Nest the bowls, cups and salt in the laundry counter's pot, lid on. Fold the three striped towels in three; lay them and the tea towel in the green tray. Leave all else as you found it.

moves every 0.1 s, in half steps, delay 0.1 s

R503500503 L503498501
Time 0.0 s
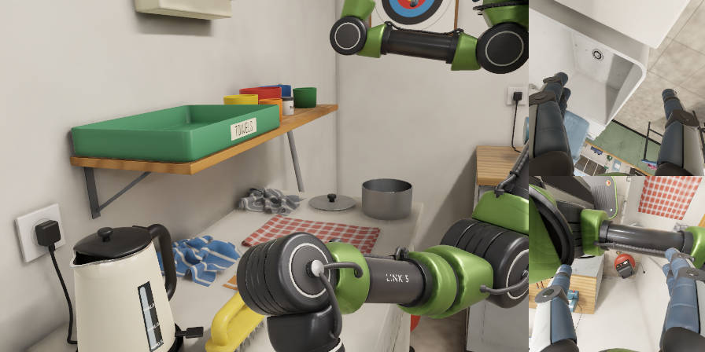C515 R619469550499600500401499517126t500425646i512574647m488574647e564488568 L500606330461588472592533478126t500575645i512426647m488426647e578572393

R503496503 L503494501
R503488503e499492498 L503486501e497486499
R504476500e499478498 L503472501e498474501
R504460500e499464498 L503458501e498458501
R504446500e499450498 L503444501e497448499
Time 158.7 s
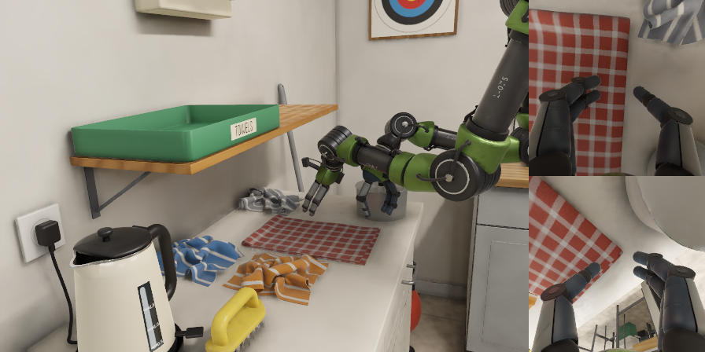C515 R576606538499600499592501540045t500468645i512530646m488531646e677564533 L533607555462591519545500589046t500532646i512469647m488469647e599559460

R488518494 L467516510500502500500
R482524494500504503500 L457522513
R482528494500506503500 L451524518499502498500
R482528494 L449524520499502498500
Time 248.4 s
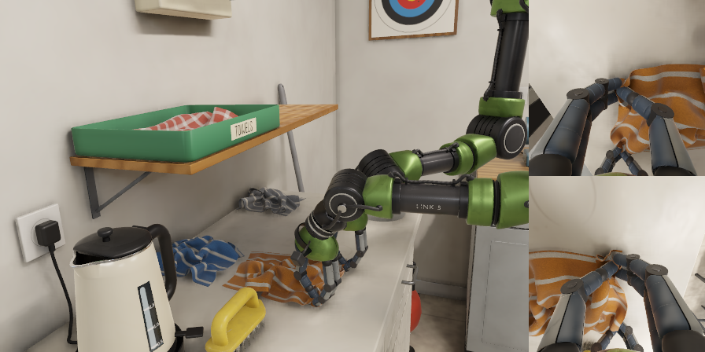C515 R544616482498600501589502455000t500493644i512503646m488503646e639552510 L524617448502600498422503562000t500508644i512498646m488498646e617550406

R500476503 L503476498501500502500
R498464501499500498500 L503462498502500503500
R498454501 L503452498
R500446500 L505444496502500503500
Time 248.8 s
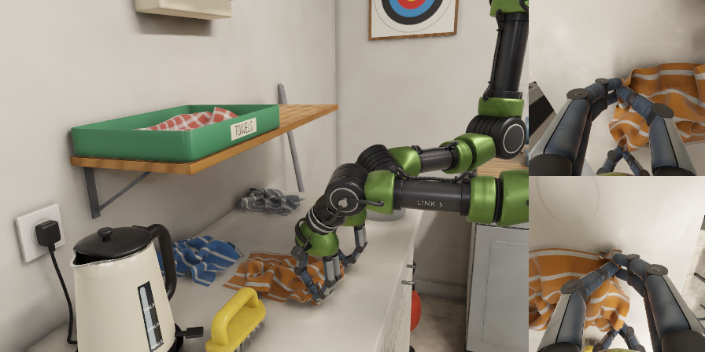C515 R544612483499600500589501455000t500493644i512503646m488503646e639552510 L524613447501600499422501562000t500508644i512498646m488498646e618550406

R502436499499500498500 L506434495
R503426498 L508426494
R505418496 L509418493501500502500
R506414495 L509412493
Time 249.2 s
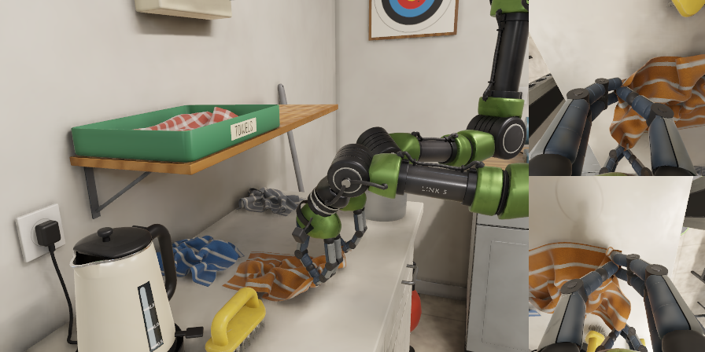C515 R544603482500600500589500455000t500493644i512503646m488503646e639552510 L525603447500600500422500562000t500508644i512498646m488498646e619549406

R506410495 L509410493
R506408495 L509406493
R505404496 L507404492
R502400496 L503400495
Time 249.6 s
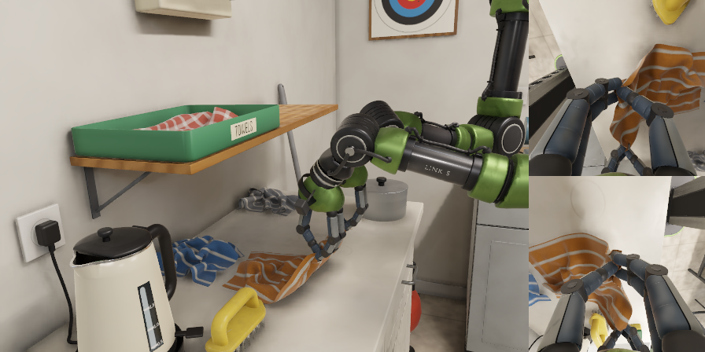C515 R544588482500600500589500455000t500493644i512503646m488503646e637552509 L526588445499600500422499562000t500508644i512498646m488498646e620549406

R500398497 L500398497
R497394500 L499394498
R497394500 L498394501
R497396500 L498396501
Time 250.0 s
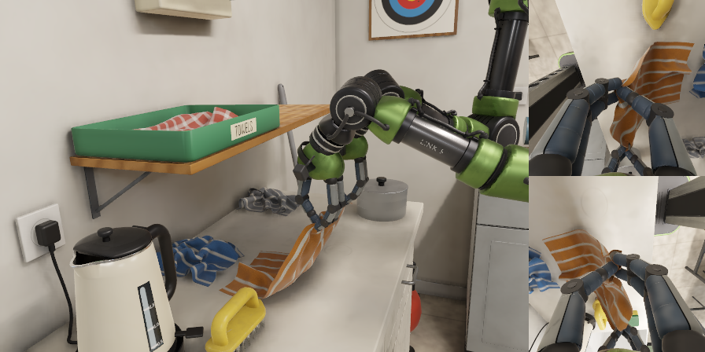C515 R544574481500600500589500455000t500493644i512503646m488503646e633551507 L526574445499600501422499562000t500508644i512498646m488498646e616550408

R498412501 L498412501
R500430500 L500430500
R501456502 L502456499
L503476500
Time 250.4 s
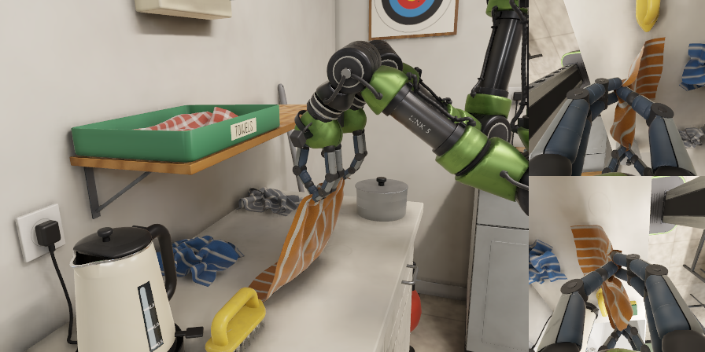C515 R543559481500600500589500455000t500493644i512503646m488503646e626550504 L525560445499600500422499562000t500508644i512498646m488498646e607552411

hold
hold
hold
hold
hold
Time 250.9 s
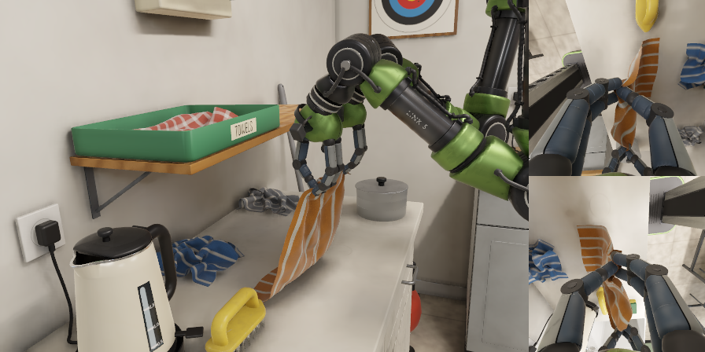C515 R543558481500600500589500455000t500493644i512503646m488503646e625550504 L525559445500600500422500562000t500508644i512498646m488498646e606552411

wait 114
R506502501 L502502496
R508504504 L500504490500502500500
R512508506 L499508483500504500500
R516512510 L499510476500506500500
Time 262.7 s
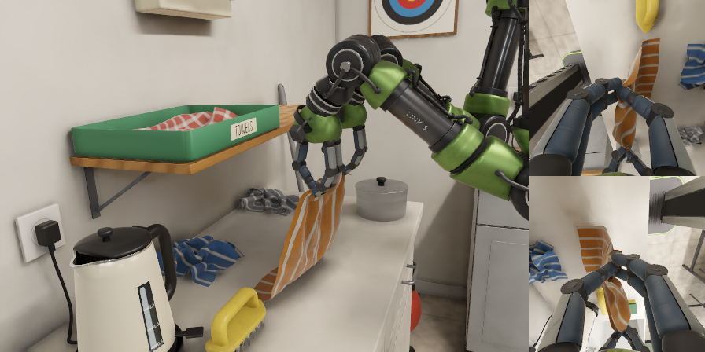C515 R544559482500600500589500455000t500493644i512503646m488503646e626550504 L525559444500600500422500563000t500508644i512498646m488498646e607552411

R517514512 L498514471500506500500
R517514512 L499514470500506500500
R516512510 L500512474
R512510509 L500510480498504501500
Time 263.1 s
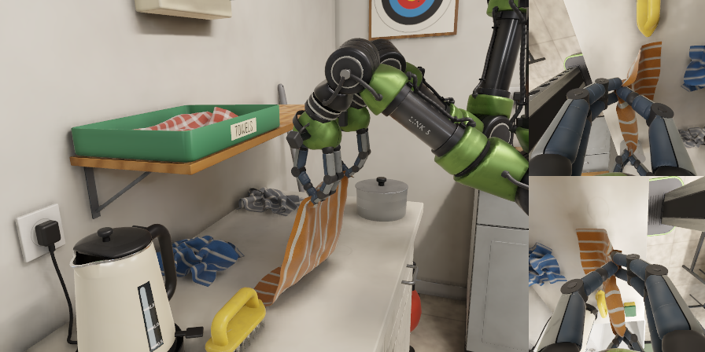C515 R546561483500600500589500455000t500493644i512503646m488503646e629551506 L524561439500600501424500565000t500508644i512498646m488498646e608552412

hold
hold
hold
L500498497500500500500
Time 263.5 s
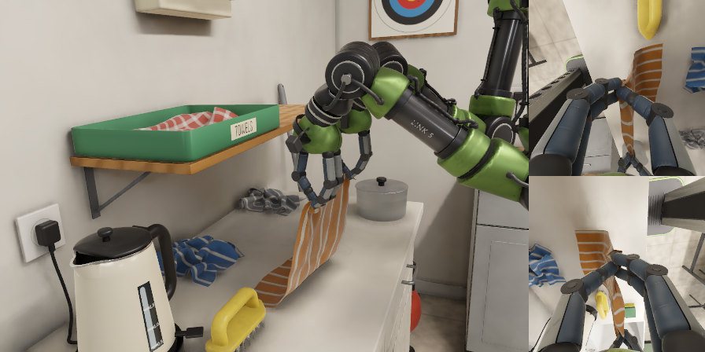C515 R547562484500600500590500455000t500493644i512503646m488503646e630551506 L524562438500600500425500566000t500508644i512498646m488498646e609552412

hold
hold
L502498499
R504498505 L501498502
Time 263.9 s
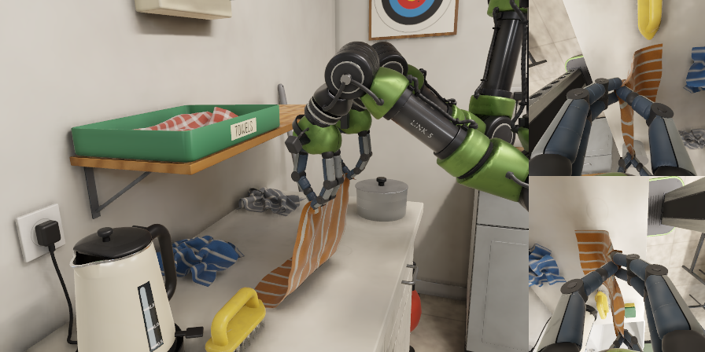C515 R547562484500600499590500456000t500493644i512503646m488503646e630551506 L524562438500600500425500566000t500508644i512498646m488498646e609552412

R503498510 L502498506 B498502500
R502498516 L500498513 B497505500
R502500522 L499498518 B495508500
R503498526 L497498522 B494510500
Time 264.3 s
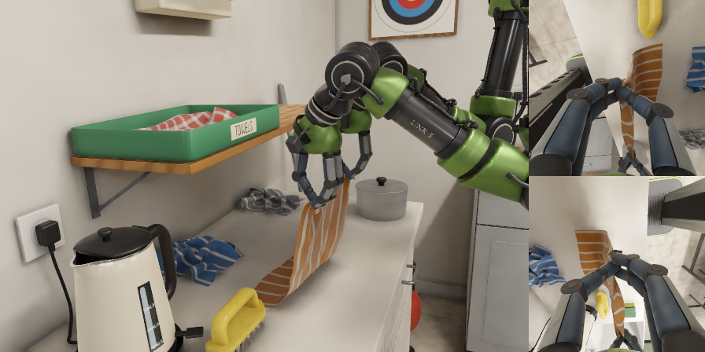C515 R547562484500600499590500456000t500493644i512503646m488503646e631551505 L524562438500600500425500566000t500508644i512498646m488498646e609552409

R499500531 L497498528 B493512500
R499498537 L498498532 B493513500
R498500540 L497498535 B493513500
R499500544 L497498538 B492513499
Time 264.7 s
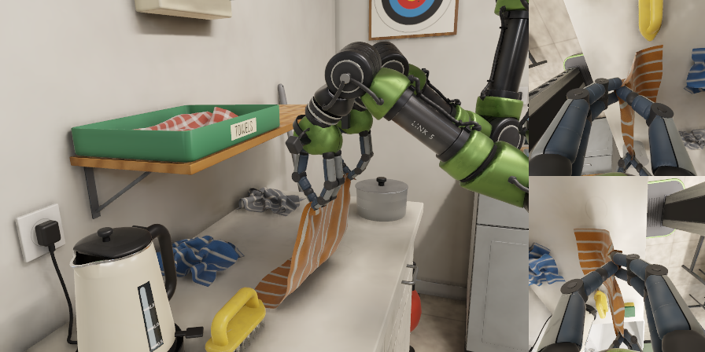C515 R547562482500600499590500455000t500493644i512503646m488503646e632551501 L524562437500600500425500566000t500508644i512498646m488498646e608552405

R501500543 L497498538 B493512499
R501500540 L499496537 B494511500
R502500534 L498496530 B495509500
R500500528 L499498524 B495507500
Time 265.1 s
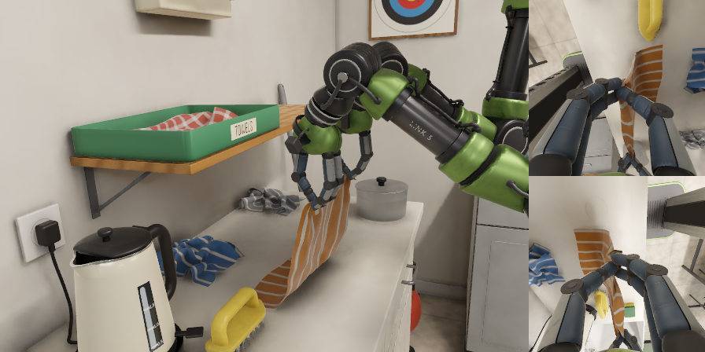C515 R547562483500600499590500455000t500493644i512503646m488503646e633551496 L524562437500600500425500567000t500508644i512498646m488498646e605552398

R501500520 L500498516 B497504500
R503498513
hold
hold
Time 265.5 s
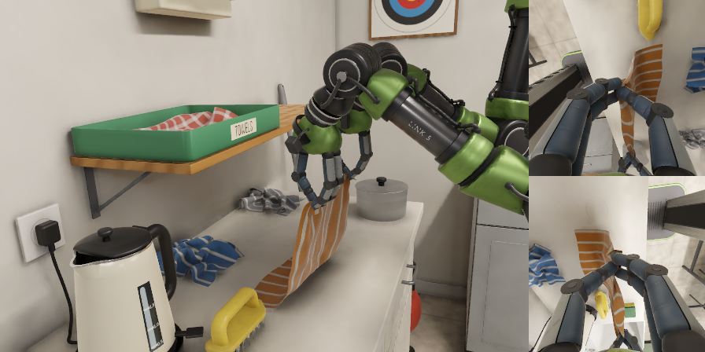C515 R547562483500600500589500455000t500493644i512503646m488503646e634551495 L524562438500600500425500567000t500508644i512498646m488498646e604552397

L501498502
hold
hold
R504500499500500500500 L503500498
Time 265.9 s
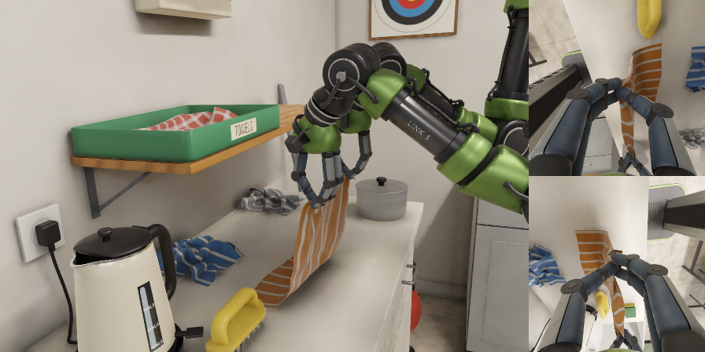C515 R547562484500600500589500455000t500493644i512503646m488503646e634551495 L524562438500600500425500567000t500508644i512498646m488498646e604552397

R509512498 L508510497
R515526496 L515524493
R525544493 L523542487
R533558490 L529556482
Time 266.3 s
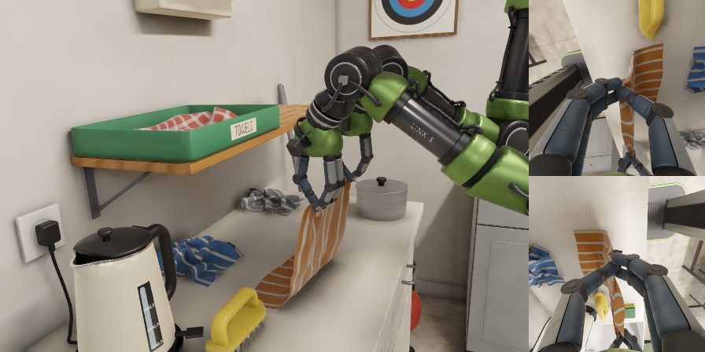C515 R547564483500600499590500455000t500493644i512503646m488503646e635552496 L525564438500600500425500567000t500508644i512498646m488498646e605552397

R538566487 L534566478
R538572487 L534570478
R535574490 L529572479
R528576493 L524574481
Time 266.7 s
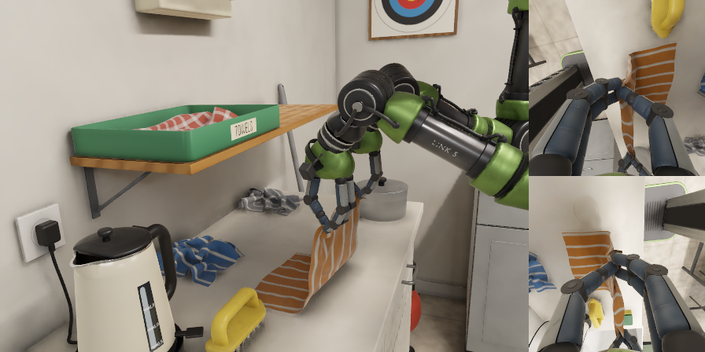C515 R553576481500600499590500456000t500493644i512503646m488503646e645552498 L530576435500600500425500567000t500508644i512498646m488498646e617550392

R522576495 L517572486
R516574498 L513572487
R510570500503502500500 L505568491
R505568503 L501566494
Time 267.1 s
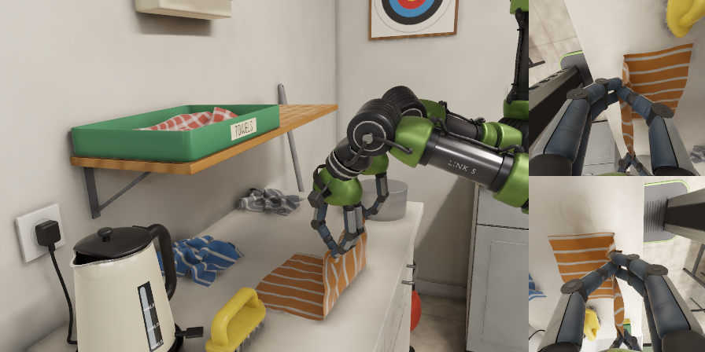C515 R555586479500600499590500456000t500493644i512503646m488503646e649552500 L532586433500600500425500567000t500508644i512498646m488498646e622549390

R499564506 L495562497
R496560508 L492558499
R495550509 L490550500
R497540510 L492538499
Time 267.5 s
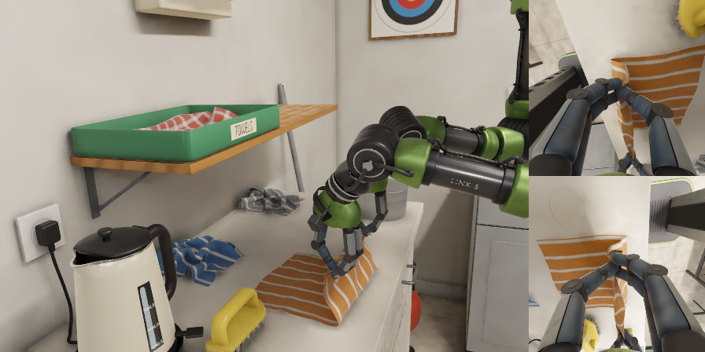C515 R554596480500600500589500455000t500493644i512503646m488503646e651552500 L531596433501600500425500566000t500508644i512498646m488499646e624548389

R499526508 L494522499
hold
R504506505502500499500 Lt500474484
L499500496
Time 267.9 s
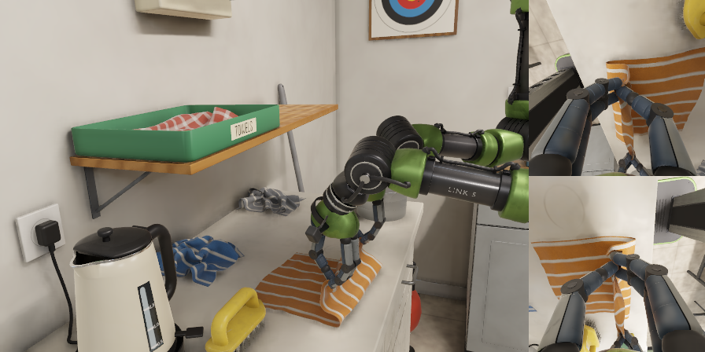C515 R553599480500600500589500455000t500493644i512503646m488503646e651552500 L530599434500600500425500566000t500508644i512498645m488499646e623548390

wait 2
R511498501 L505496493
R520494497 L511494491
R532490492 L521488488
R543488486 L527486486
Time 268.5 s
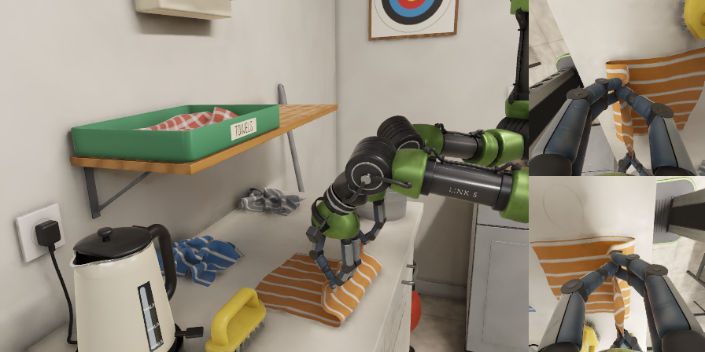C515 R554599479500600500589500455000t500493644i512503646m488503646e651552500 L531599433500600500425500566000t500508644i512498645m488499646e624548389

R548486483 L532482482
R548486483 L530484484
R527492492 L514488492
R505500503 L494498502
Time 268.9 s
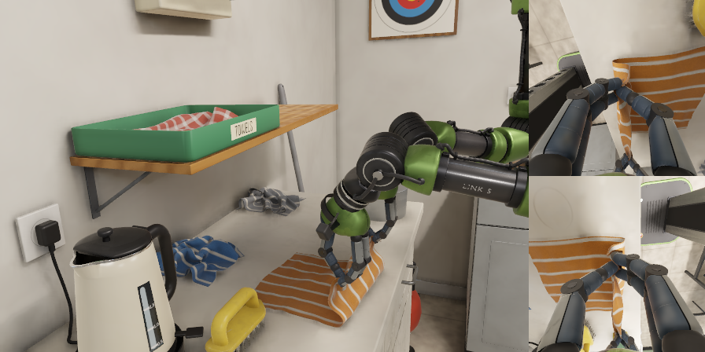C515 R561597476499600500589500455000t500493644i512503646m488503646e656552503 L536597431500600500425500566000t500508644i512498645m488499646e629546388

R483510514 L475506510
R471516521 L464514516
R465524523 L461522518
R465528523 L462526517
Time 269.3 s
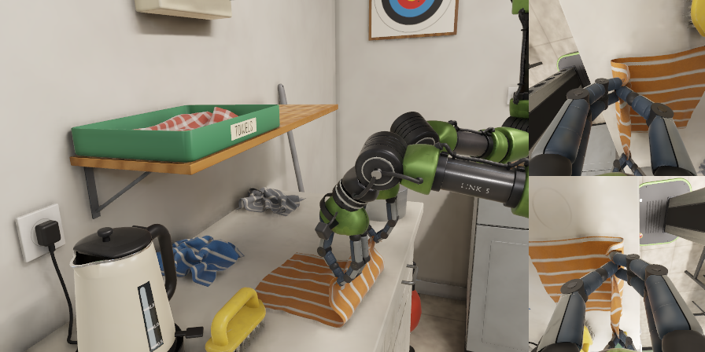C515 R559597477500600500589500455000t500493644i512503646m488503646e654552502 L533598432500600500425500566000t500508644i512498645m488499646e626547388

R467532523 L466530514
R469534522 L467532513
R471536521 L468532515
R472536520 L470532514
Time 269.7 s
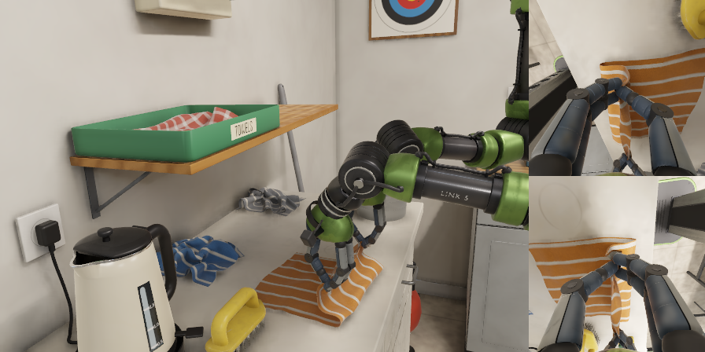C515 R553603480500600500589500455000t500493644i512503646m488503646e650552500 L527603436500600500425500566000t500508644i512498645m488499646e619550391

R476536519 L473532511
R480536516 L476534509
R482534516 L479534509
R484534515 L481532508
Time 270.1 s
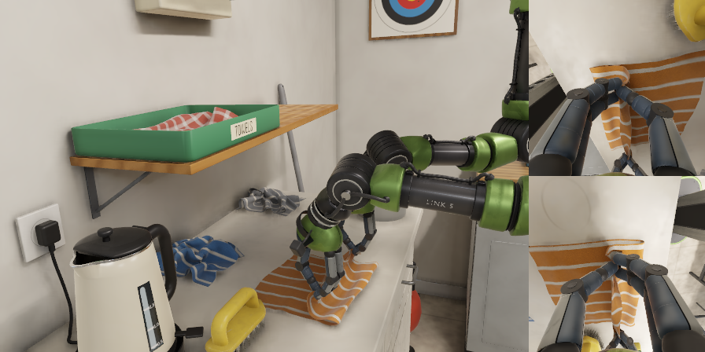C515 R549608483500600500589500455000t500493644i512503646m488503646e648552499 L524608438500600500425500566000t500508644i512498645m488499646e616550392

R487528513 L485526507
R491522512 L488520504
R496514508
hold
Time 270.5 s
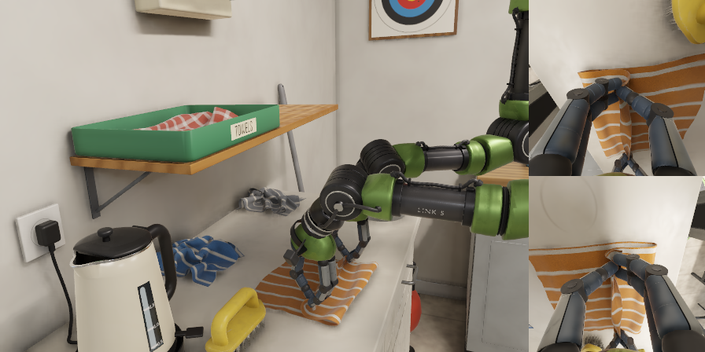C515 R546612484500600500589500455000t500493644i512503646m488503646e645552498 L521613439500600500425500566000t500508644i512498645m488499646e613551393

hold
L499500498
hold
hold
R507492502 L502490496
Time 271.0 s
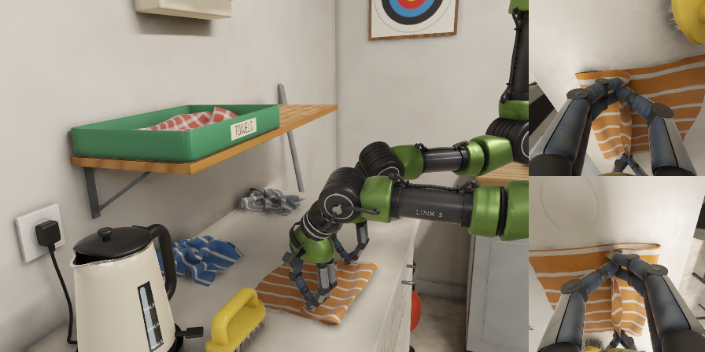C515 R546613484500600500589500455000t500493644i512503646m488503646e645552498 L521613440500600500425500566000t500508644i512498645m488499646e613551393

R512484499 L508482494
R519472495 L515468490
R525462493 L521460488
R530458489 L526456485
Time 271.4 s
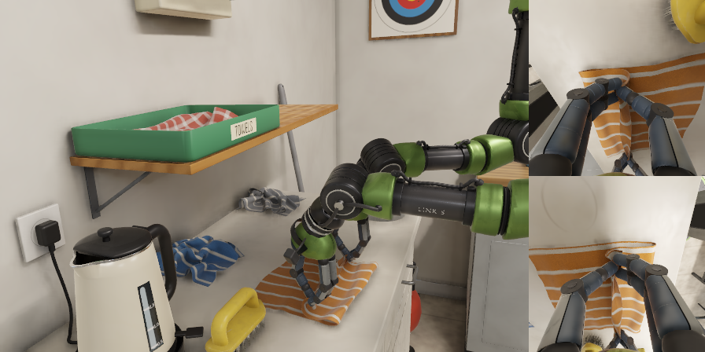C515 R547610483500600500589500455000t500493644i512503646m488503646e647552499 L522610439500600500425500567000t500508644i512498645m488499646e615551393

R534458488 L528456483
R537462486 L534460481
R542468485 L537466479
R545472482 L539470479
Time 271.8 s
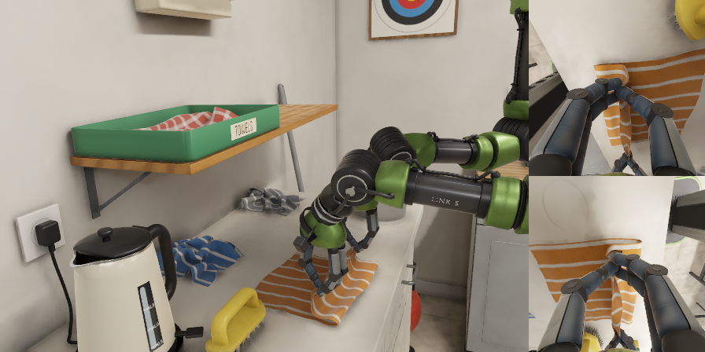C515 R552604481500600500589500455000t500493644i512503646m488503646e650552500 L527604436500600500425500567000t500508644i512498645m488499646e620550391

R545478482 L539476479
R534492488 L528490483
R520510497 L515506490
R504524505 L499522498
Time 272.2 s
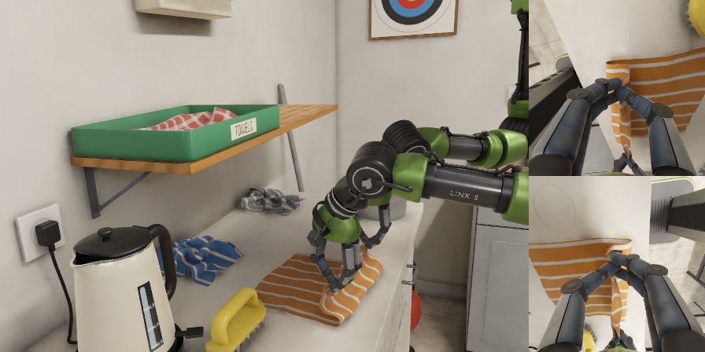C515 R557601478500600500589500455000t500493644i512503646m488503646e653552501 L531602434500600500425500566000t500508644i512498645m488499646e624548389

R490534510 L488532504
R484536512 L482536506
R483538514 L481536508
R486538514 L482536506
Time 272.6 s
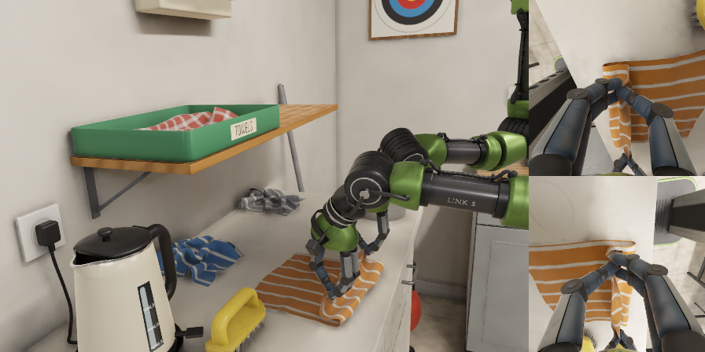C515 R555607479500600500589500455000t500493644i512503646m488503646e652552501 L530607435500600500425500566000t500508644i512498645m488499646e622549390

R487538513 L484534505
R491532512 L488530504
R493526511 L490524503
hold
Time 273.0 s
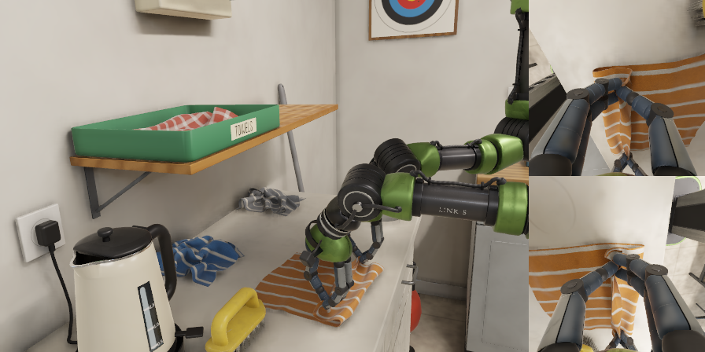C515 R553612481500600500589500455000t500493644i512503646m488503646e651552500 L528612436500600500425500566000t500508644i512498645m488499646e620549391

hold
hold
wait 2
R498502507t500523486i500482490m500482490 L493498501t500477487i500516491m500517490
R489502511t500507495i500498497m500498497 L484498505t500493495i500500497m500501496
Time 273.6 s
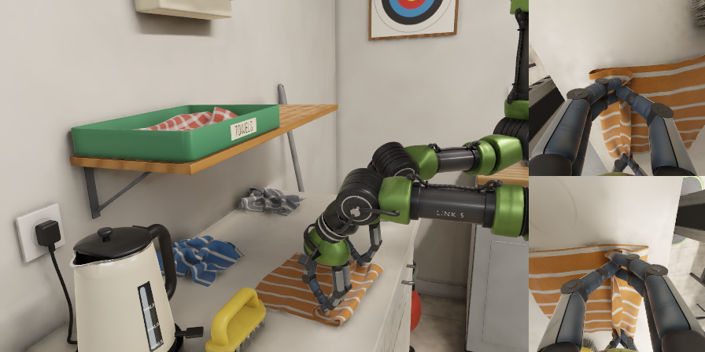C515 R552613481500600500589500455000t500493644i512503646m488503646e650552500 L527613436500600500425500566000t500508644i512498645m488499646e619550391

R477502516t500487500i500515500m500516500 L473500511t500512500i500485500m500482500
R469502519t500480501i500518500m500520500 L466500514t500519501i500477501m500477500
R463500521t500478502i500524501m500524501 L461498518t500522503i500475502m500476501
R459498519t500487502i500515501m500514501 L461498521t500514502i500485502m500486501
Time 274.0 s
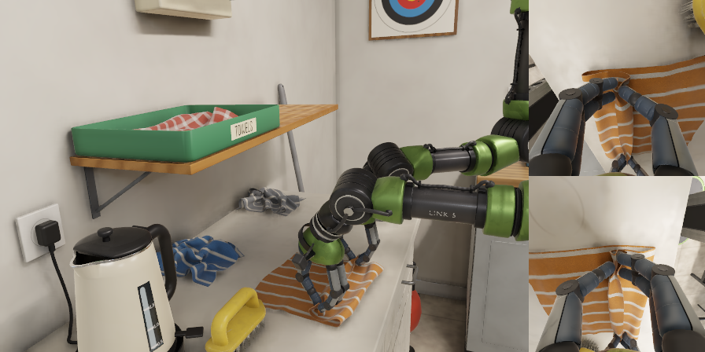C515 R549613483500600500589500455011t500485644i512512646m488513645e648552499 L524613438500600500425500566010t500515644i512488645m488487646e616550392

R459500519t500496501i500507501m500506501 L459498522t500505500m500494500
R458498518i500501500 L459500522i500499500
R455498520t500501500 L457498523500498500500t500499500i500501500m500501500
R453496522 L456496525500496500500
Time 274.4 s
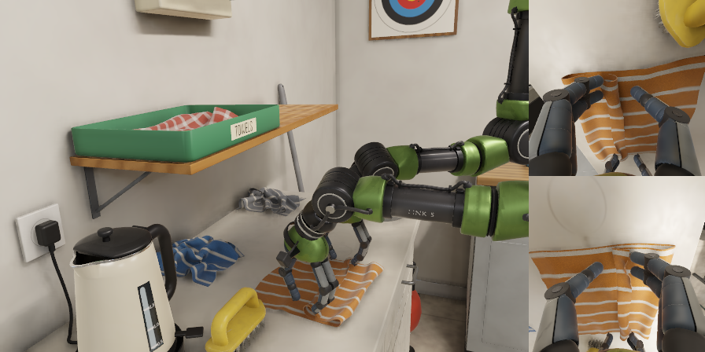C515 R542614487500600500589500455037t500472646i512526647m488527647e641552497 L516614441500600500425500566037t500528645i512473647m488473646e608552396

R450496524 L453494527500492500500
R447492527 L448492528500490500500
R445488528 L445488531501490502500
R442482530 L444482532501490502500
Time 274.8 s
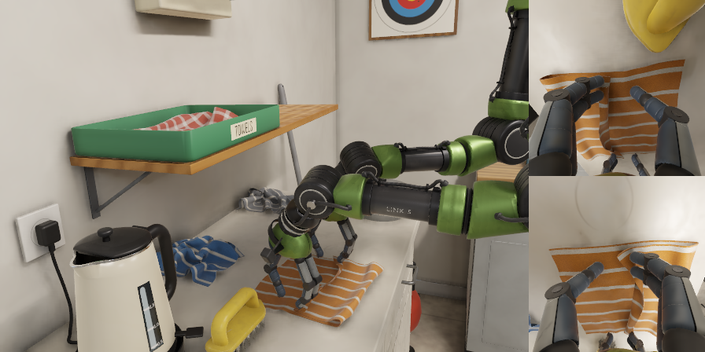C515 R535613490500600500589500455036t500473646i512526647m488526647e636552497 L510613445500600500423500564036t500527646i512474647m488474647e602552398

R441478532 L442478533501492502500
R442476530 L442474533500492500500
R450478527 L451478528500494500500
R463482521 L462482523500494500500
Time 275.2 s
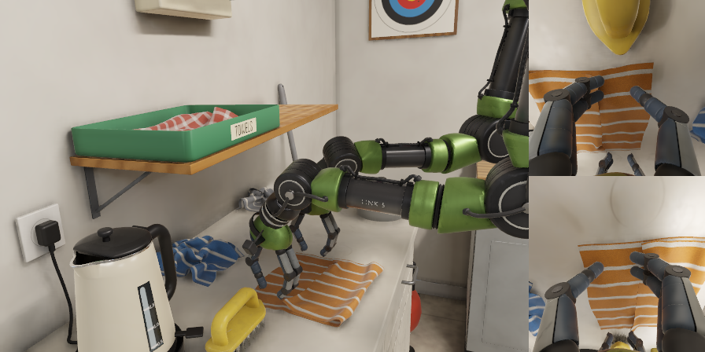C515 R525610496500600500589500455036t500473646i512526647m488526647e625550497 L500610451500600500420500560036t500527646i512474647m488474647e591552403

R477488513 L477488513
hold
hold
hold
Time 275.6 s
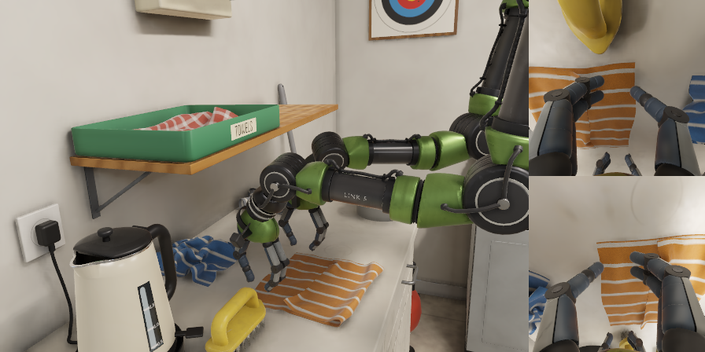C515 R520608498500600500589500455036t500473646i512526647m488526647e623549497 L495608453500600500419500558036t500527646i512474647m488474647e588552405

hold
R501506502t500505500i500496500m500495500 L500506500498502501500t500496500i500504500m500504500
R500512503499500498500t500505499i500497499m500496499 L497514500t500496499i500504499m500503499
R499522506t500514495i500490497m500489497 L493524501499504498500t500487496i500511497m500510497
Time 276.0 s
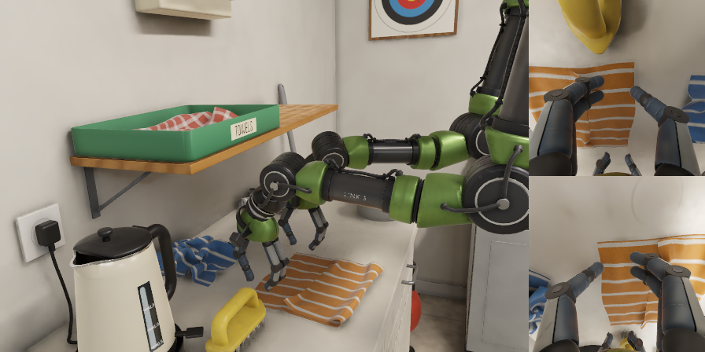C515 R520609498500600500589500455033t500475646i512525647m488525647e622549497 L495609453500600500419500558033t500526646i512476647m488476647e587552405

R498528507498500497500t500504499i500498500m500497499 L490530500498506497500t500497499i500503499m500502499
R498530507t500511497i500492498m500492498 L492532499t500489497i500509498m500508498
R497528505t500495503i500502502m500503502 L494530499499504498500t500504502i500497502m500497502
R500526503t500495502 L497526500
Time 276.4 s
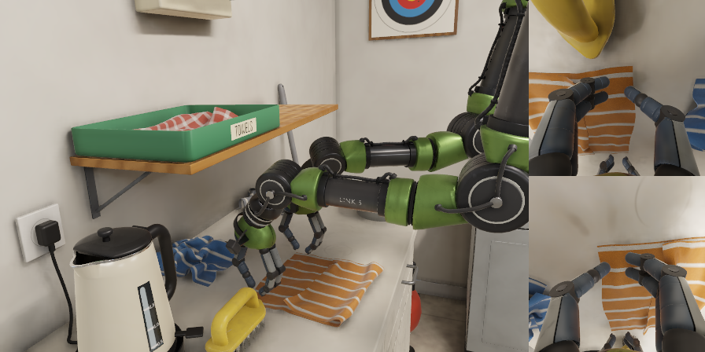C515 R520613499502600499589498455016t500484643i512518645m488518645e621549497 L494613453502600499420502560017t500517643i512483645m488482645e585551406

R501522502 L500522500m500496502
R503518500500500500500 L502518499
R503512500m500501500 L502514499i500499500
hold
